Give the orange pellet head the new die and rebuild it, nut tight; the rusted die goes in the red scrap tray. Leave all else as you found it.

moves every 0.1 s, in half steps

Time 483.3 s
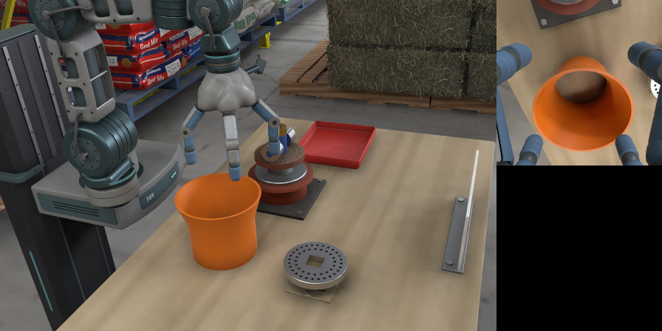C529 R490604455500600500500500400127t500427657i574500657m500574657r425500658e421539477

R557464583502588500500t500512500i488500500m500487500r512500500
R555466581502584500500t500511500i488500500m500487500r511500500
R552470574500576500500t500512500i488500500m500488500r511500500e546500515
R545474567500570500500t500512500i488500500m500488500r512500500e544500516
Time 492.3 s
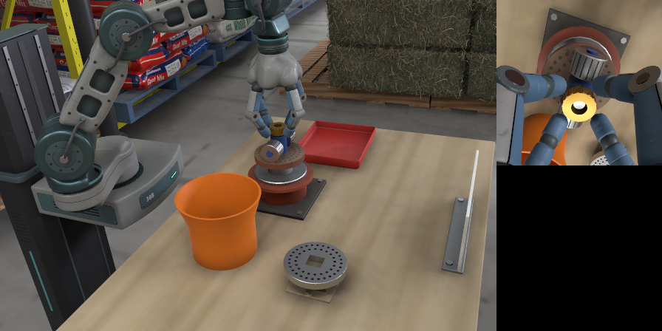C529 R511608485500600501551501414043t500469657i531500657m500531657r468500657e443553483

R500500500498620502500
R500500500498622500500
R498502500500622500500
R498502500500622500500e513502506
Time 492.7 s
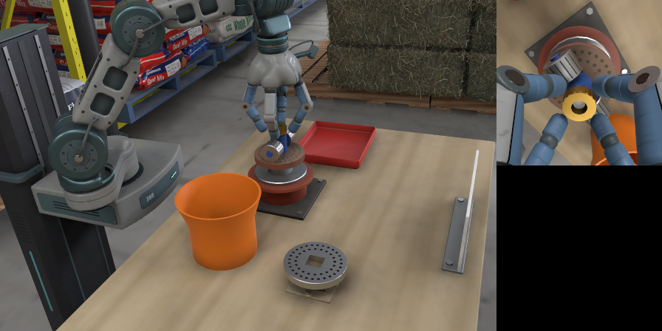C529 R511608486500600501465501406043t500469657i531500657m500531657r468500657e448552485

R500500500500622502500e502498500
R500500500500620502500e496496497
R500500500500622500500e498500500
R500500500500622500500e498500500
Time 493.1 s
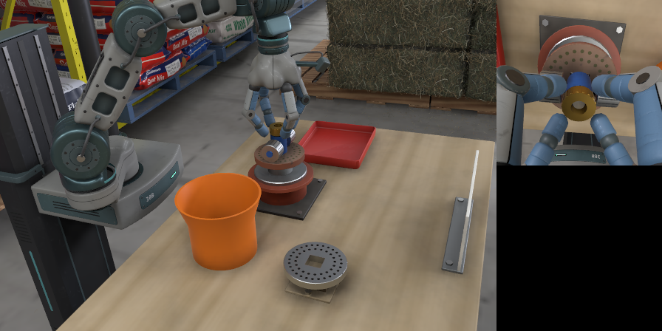C529 R511608486500600500405500468043t500469657i531500657m500531657r468500657e448552485

R500500500500620500500
R498500500500582500500e506500503
R500500500500534500500
hold
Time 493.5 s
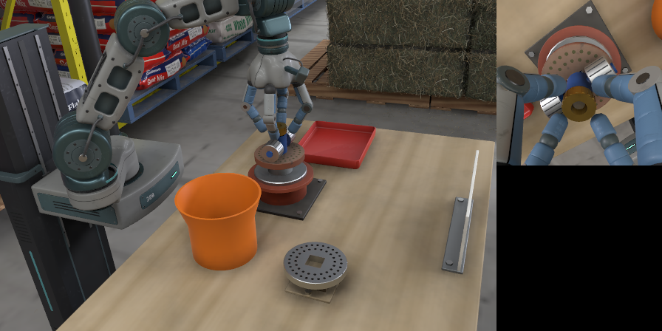C529 R511608486500600500404500527043t500469657i531500657m500531657r468500657e449552485

hold
R502502500t500503500i497500500m500498500r503500500
Rt500504500i495500500m500496500r505500500
R500500500500498500500t500504500
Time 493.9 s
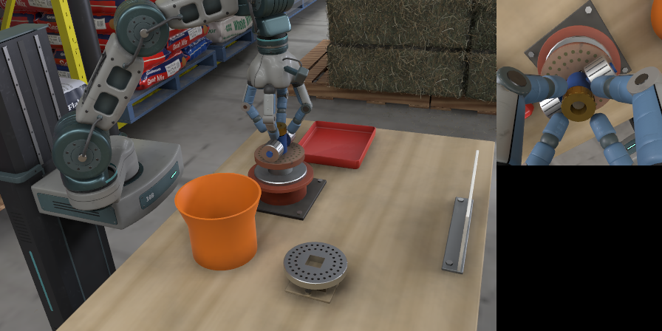C529 R511608486500600500404500527040t500471657i529500657m500530657r471500657e449552485

R500500500500496500500t500504500i495500500m500496500r505500500
Rt500504500i495500500m500496500r505500500
R500500500500498500500t500504500i495500500m500496500r505500500
R500500500500498500500t500499500i501500500m500496500r499500500
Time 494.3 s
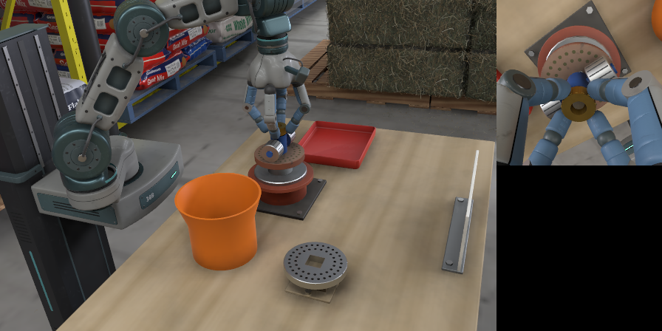C529 R511608486500600500403500525031t500475658i525500658m500525657r475500658e449552485

R500500500500490500500i501500500m500496501r499500500
R500500500500452500500t500511495i482500492m500485493r518500492
R500500500500410500500t500523489i466500481m500470482r534500481
R500498498500388500500t500527485i460500473m500463473r539500474
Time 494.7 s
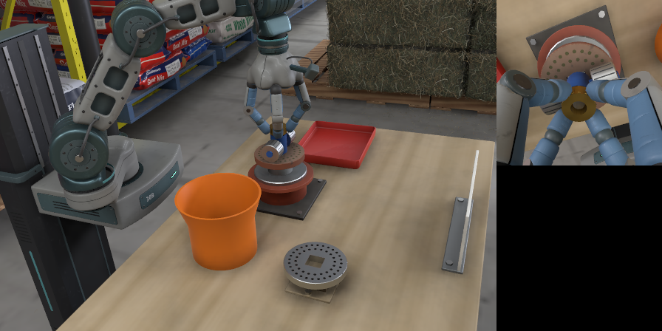C529 R511609486500600500400500491026t500477656i523500657m500522657r478500657e447552485

R500498500500380500500t500528484i458500470m500461471r541500471
R500498500500378498500
R500496500500378498500
R500496500500378500500
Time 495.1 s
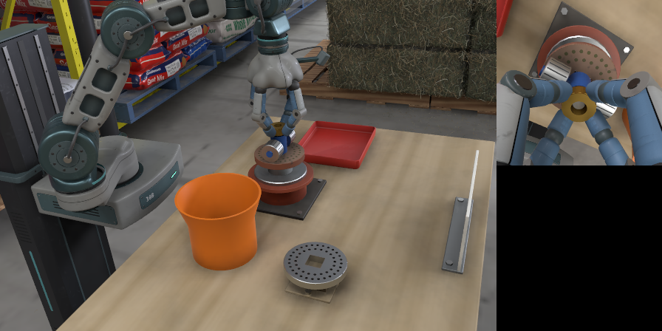C529 R511609485500600500444500417025t500477656i522500657m500522657r478500657e443552483

R500496500500378500500
R500496500502378500500
R500496500502378500500
R500496500500378500500e488498482
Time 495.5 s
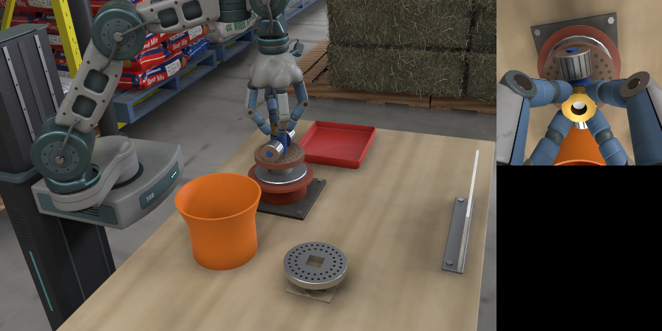C529 R511609485499600500530500405025t500477656i522500657m500522657r478500657e440552480

R498496500500380498500
R498496500500380500500
R498496502500378500500
R498498502500378500500
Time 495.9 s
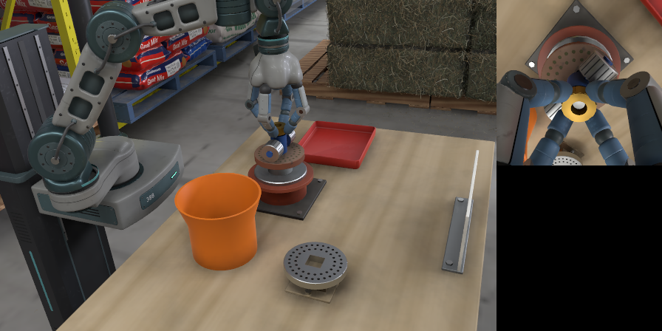C529 R511608485500600500593500464025t500477656i522500657m500522657r478500657e440552477

R498498500500378500500
R498498500500378500500
R498496500500378500500
R498498500500378500500
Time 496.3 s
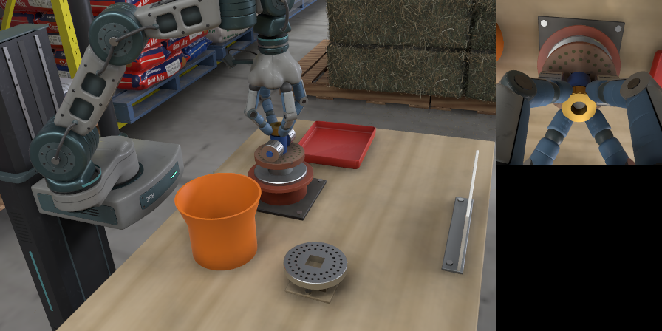C529 R511608486500600500587500550025t500477656i522500657m500522657r478500657e442552474

R498498500500378500500
R498496500500378500500t500527484i458501469r541501470
R498498500500378500500
R498498500500380500500
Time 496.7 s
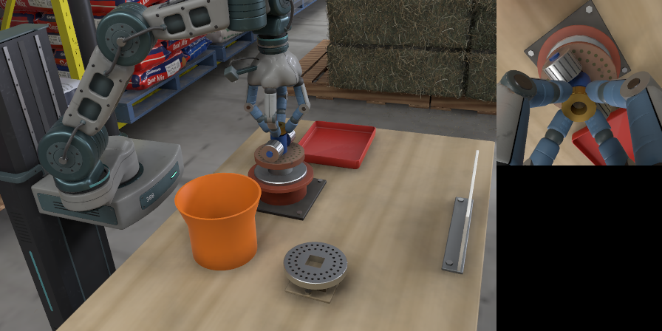C529 R511608486500600500514500599025t500477656i522500657m500522657r478500657e447552472

R498498500500380500500
R498498500498378500500e514496498
R498496500498378500500e504496501
R498496500500378500500e500496500
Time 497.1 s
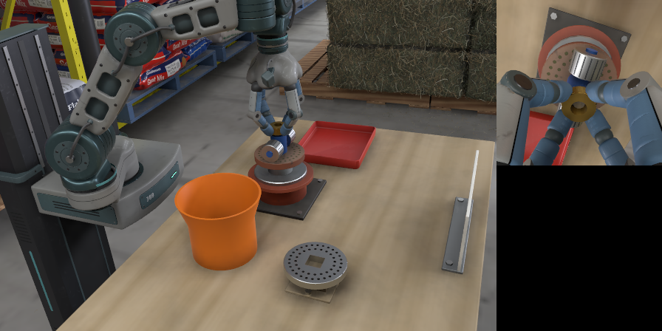C529 R511608486500600500432500573025t500477656i522500657m500522657r478500657e450552471

R498498500500378500500e500494500
R500498500500378500500i458501469m500462472r541501470e496498501
R500498500500386500500i458501469r541501470
R500498500500426500500i458501469r541501470
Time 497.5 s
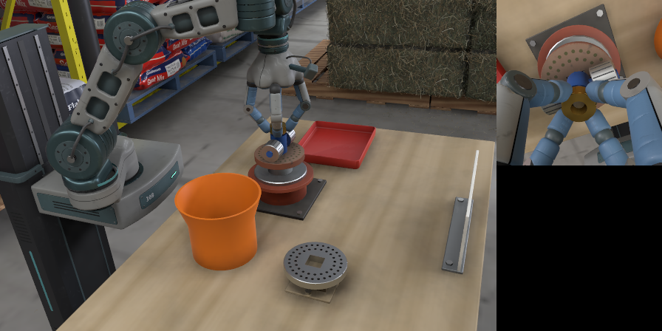C529 R511608486500600500400500495025t500477656i522500657m500522657r478500657e451552471

Ri458501469r541501470
Ri458501469r541501470
Ri458501469r541501470
Ri458502469r541502470
Ri458502469r541502470
R500496500i458502469r541502470
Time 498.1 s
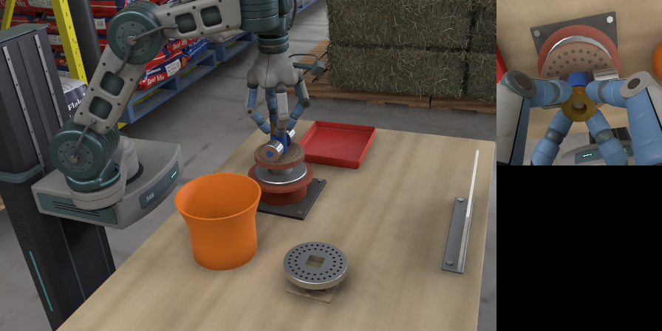C529 R511608485500600500401500483025t500477656i522500657m500522657r478500657e452552471

Ri458502469r541502470
Ri458502469m501462472r541502470
Ri458502469m501462472r541502470
Ri458502469m501462472r541502470
Ri458502469m501462472r541502470
Rt500514493i476501487m500479488r523501487
Rt500499500i499500500m500499500r499500500
R500496500500502500500t500498500i502500500m500502500r498500500
Rt500496500i504500500m500504500r496500500
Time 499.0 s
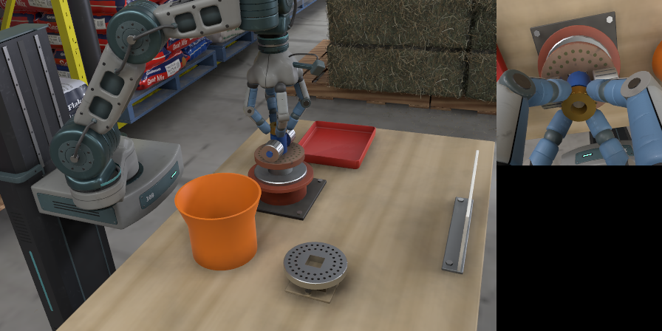C529 R511608485500600500401500484030t500475657i524500658m500524657r476500657e452551471

R500498500500528500500t500494500i507500499m500507499r494500499e486500502
R498500500500572500500t500494501i507500500m500507500r493500500
R498500500500606500500t500497501i504500500m500505500r495500500
R500500500500620500500
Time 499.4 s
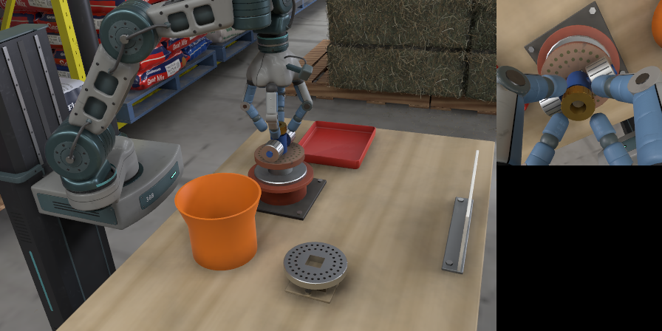C529 R511608485499600500404499529043t500469657i531500657m500531657r469500657e448551472

R500500500500622500500
R500498500498622500500
R500498500498622500500t500499500
R502500502500620500500
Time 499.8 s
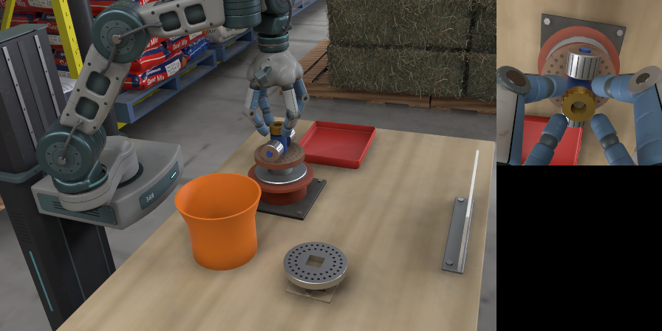C529 R511608485499600500463500593043t500469657i531500657m500532657r468500657e444551474

R500500500500620498500
R500498500500622500500
R500498500500622500500
R502500500500622500500
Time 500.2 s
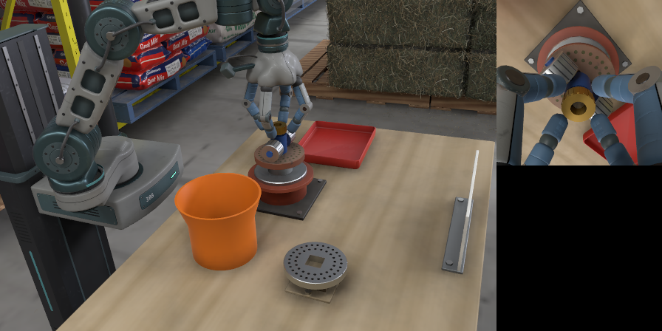C529 R511608486500600500549500587044t500468657i531500657m500532657r468500657e440550476

R500498500498618500500
R500498500500614500500e497518522
R502500500500614500500
R498502502500616500500
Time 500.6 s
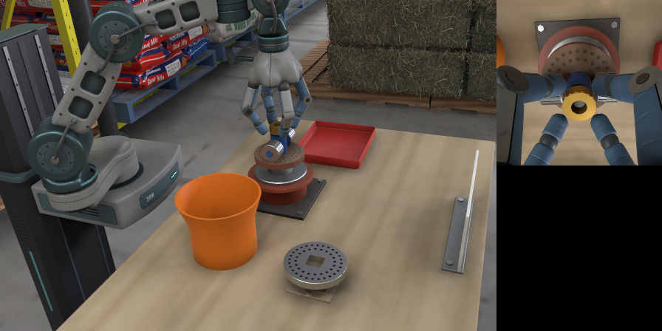C529 R511607486500600500598500519044t500468657i531500657m500532657r468500657e440553480

R500502498500620500500
R500502498500622500500
R498500500500620500500
R500500500500620500500
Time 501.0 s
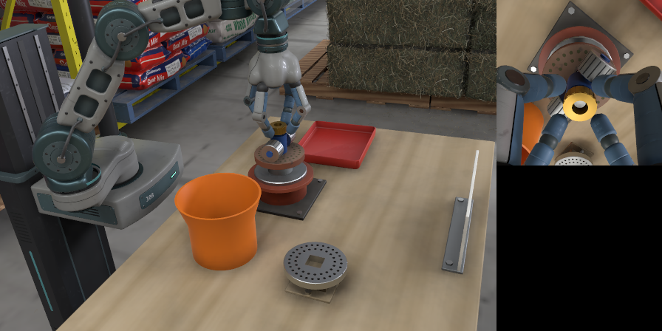C529 R511608486500600501577500436044t500468657i531500657m500532657r468500657e442552482

R502502500500622502500
R500500500500622502500
R500500500498622502500
R500502500498622502500
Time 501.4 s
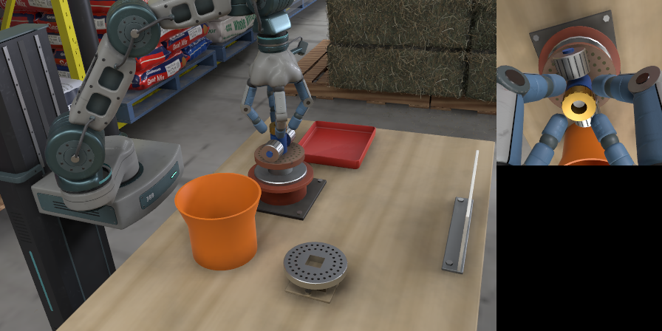C529 R511607486500600501498501400044t500468657i531500657m500532657r468500657e447552484

R500502500500620500500e515498506
R500502500500620500500e506500503
R498500500500622500500e504500503
R500500502500622502500e500498500
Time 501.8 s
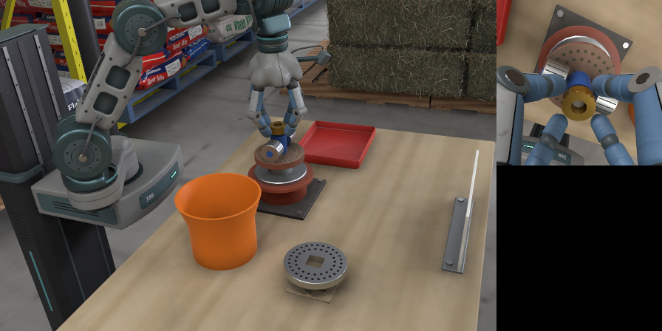C529 R511608485500600501421501439044t500468657i531500657m500532657r468500657e449552485

R500502502500622502500e498498500
R498500500500622500500e498498500
R500500498500604500500
R502500500500558500500
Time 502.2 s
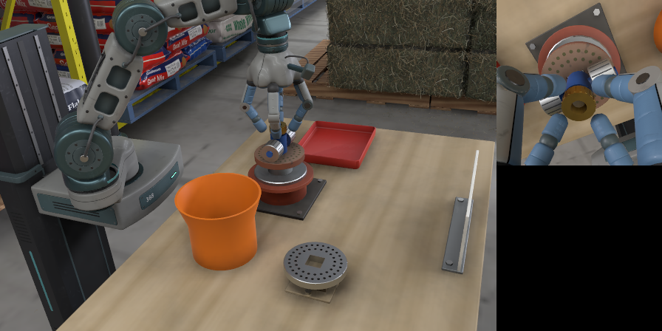C529 R511608486500600500402500519044t500468657i531500657m500532657r468500657e449552485

hold
hold
hold
hold
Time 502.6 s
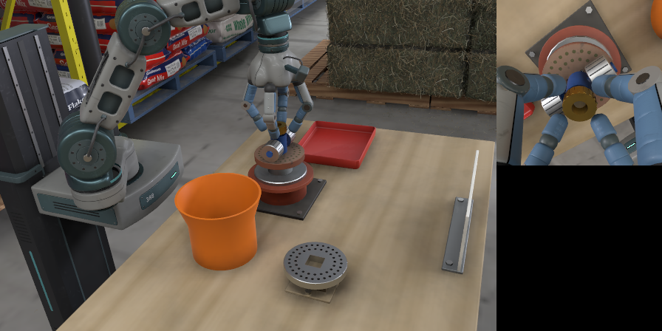C529 R511608486500600500404500527044t500468657i531500657m500532657r468500657e450552485

hold
hold
R498502500
hold
R500500500
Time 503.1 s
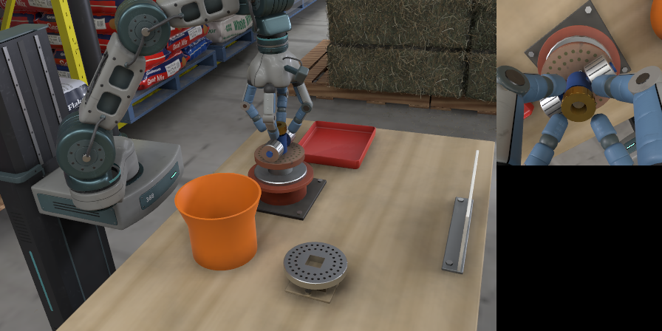C529 R511608486500600500404500527044t500468657i531500657m500532657r468500657e450552485

hold
Rt500503500i497500500m500497500r502500500
Rt500505500i495500500m500496500r504500500
hold
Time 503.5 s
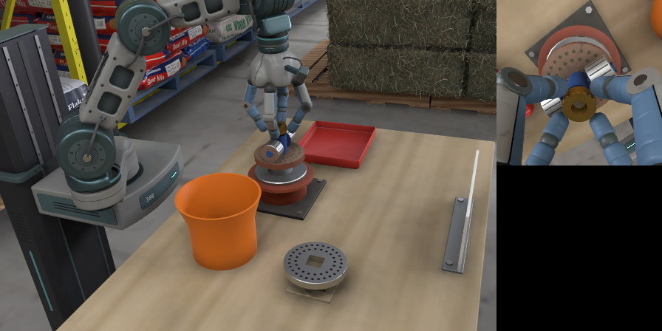C529 R511608486500600500404500527038t500472657i528500657m500529657r471500657e450552485

R500500500500498500500t500505500i495500500m500496500r504500500
Rt500505500i495500500m500496500r504500500
R500500500500498500500t500505500i495500500m500496500r504500500
R500500500500496500500t500499500i501500500m500496501r504500501
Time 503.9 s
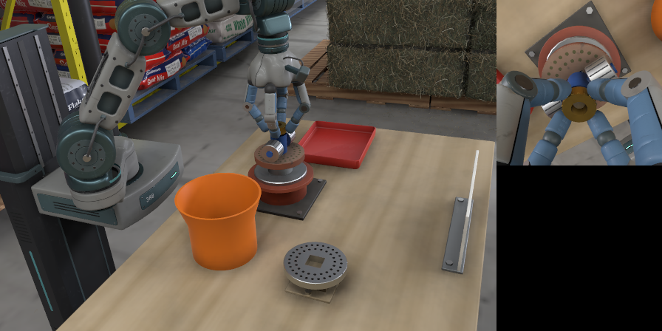C529 R511608486500600500403500525031t500475658i525500658m500526657r474500657e450552485

Rt500504499i495500498m500496499r503500499
R500500500500494500500t500515493i477500489m500480490r520500490
R500500500500462500500t500524487i466500480m500469481r531500481
R500500500500418500500t500522488e477500493
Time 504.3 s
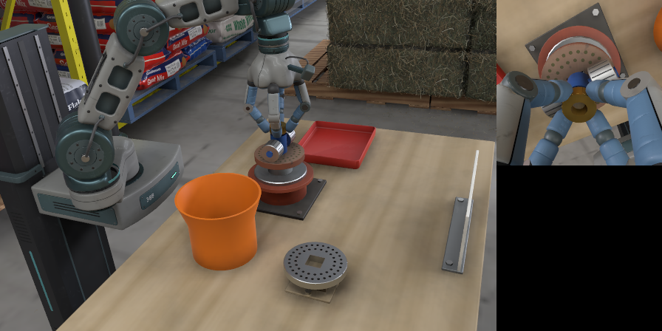C529 R511608486500600500400500505027t500477657i523500657m500523657r477500656e449552485

R500498500500390500500t500522488i467500479m500469480r531500481
R500498500500380498500t500524486i463500476m500465477r534500478
R500498500500378498500t500527484i460500472m500462473r537500474
R500498500500378500500t500528483i459500470m500460471r539500472
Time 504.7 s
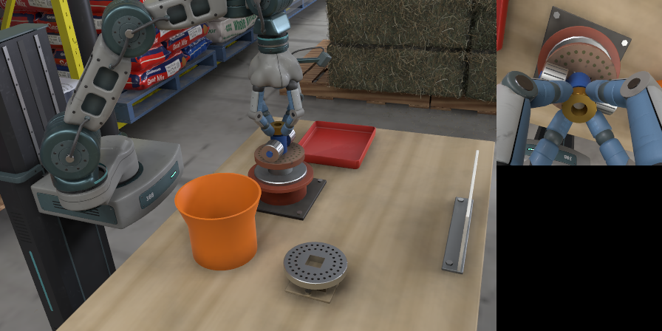C529 R511608486500600499432500427026t500478657i523500657m500523657r477500656e444552483

R500498500502378500500
R500498500502378500500
R500498500500378500500
R500498500500378500500
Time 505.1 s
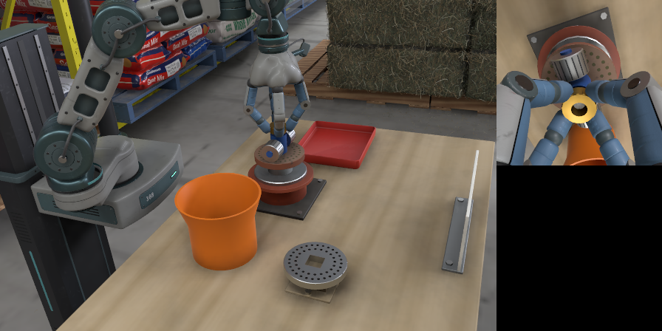C529 R511608486500600499515499401026t500478656i522500657m500523657r477500656e441551481

R500498498502380500500
R500498498502380500500e497502479
R500498500500378500500
R500498500500378500500
